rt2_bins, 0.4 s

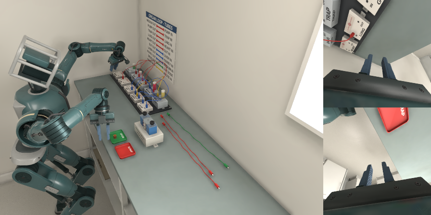R 353 -267 174, 0 -40 -92, 100 0 0, 28. L 401 507 174, -30 32 -90, -74 -67 1, 28. Base. Camera 455 -1238 973, 15 82 -55, 99 -16 2

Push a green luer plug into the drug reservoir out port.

0 128 128 128 128 128 128 191 128 128 128 129 128 128 191 131 119 115
